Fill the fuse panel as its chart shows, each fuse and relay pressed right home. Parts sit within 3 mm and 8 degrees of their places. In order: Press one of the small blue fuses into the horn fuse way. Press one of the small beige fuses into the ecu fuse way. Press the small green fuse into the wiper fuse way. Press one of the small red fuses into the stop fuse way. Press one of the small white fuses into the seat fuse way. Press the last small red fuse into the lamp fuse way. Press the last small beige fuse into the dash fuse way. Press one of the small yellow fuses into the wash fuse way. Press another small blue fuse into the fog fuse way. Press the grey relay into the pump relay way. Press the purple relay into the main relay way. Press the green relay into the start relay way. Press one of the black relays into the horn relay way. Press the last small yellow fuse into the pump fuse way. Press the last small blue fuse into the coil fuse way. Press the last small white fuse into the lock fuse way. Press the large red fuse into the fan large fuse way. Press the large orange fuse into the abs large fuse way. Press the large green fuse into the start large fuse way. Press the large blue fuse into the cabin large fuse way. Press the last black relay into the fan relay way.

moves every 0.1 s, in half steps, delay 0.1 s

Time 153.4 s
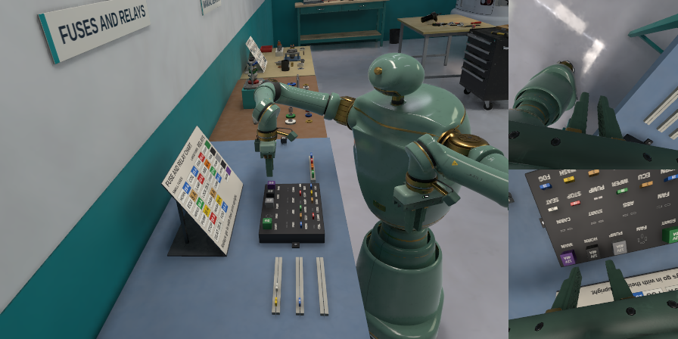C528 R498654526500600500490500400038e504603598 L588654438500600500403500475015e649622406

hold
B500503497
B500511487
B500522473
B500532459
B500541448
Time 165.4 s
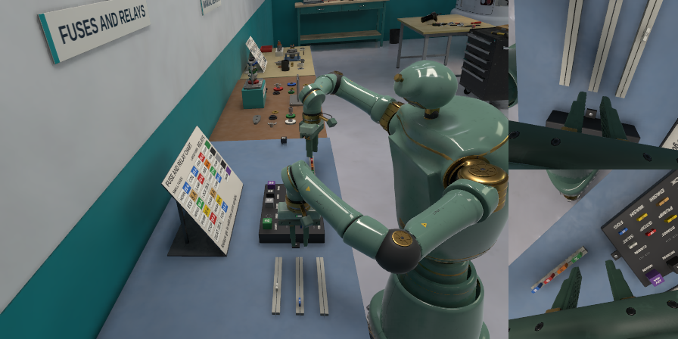C528 R539654556500600500449499414038e571607621 L516672445500600501400500509022e564633393

L491502398
L491502397
L491504398e533514468
L492518412
L493534427
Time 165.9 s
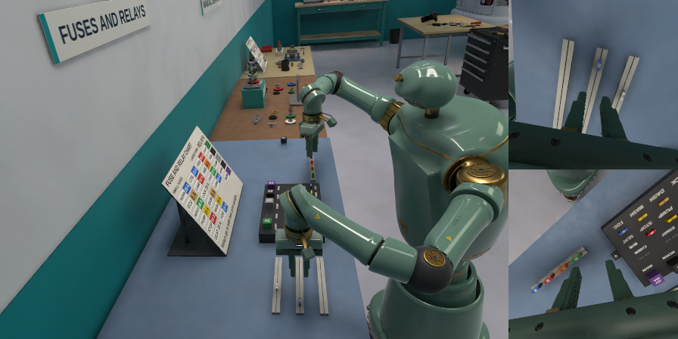C528 R539654556500600500449499414038e571607621 L513673421500600501400500509022e572635384

L497540456
L500536483
L501522498
hold
hold
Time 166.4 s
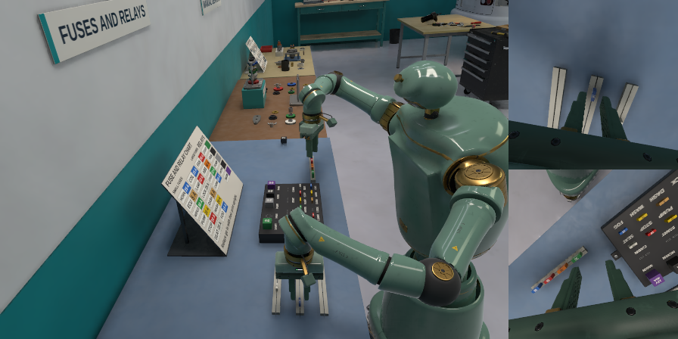C528 R539654556500600500449500414038e571607621 L512682413500600500400500509022e576641382

hold
L500514500
L500526500498500499493
L500524500
L500512500
hold
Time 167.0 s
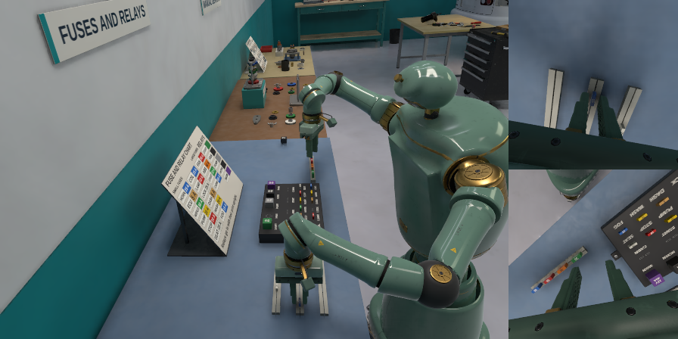C528 R539654556500600500449500414038e571607621 L512686413500600499400500509015e576643382

hold
L502498501499500502485
hold
hold
L501490498
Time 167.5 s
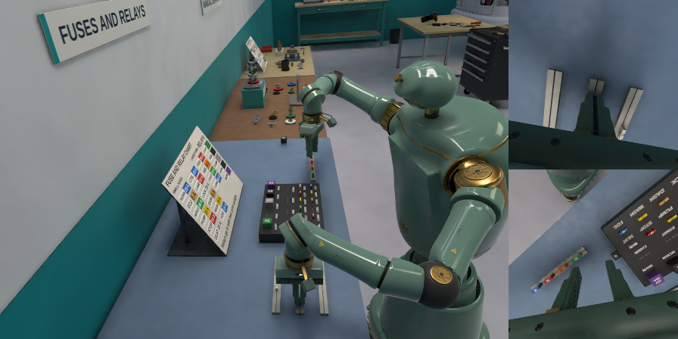C528 R539654556500600500449500414038e571607621 L512686413500600499400500509004e577644382

L502476501
L502454505
L505434517
L513434545501500498500
L522448574
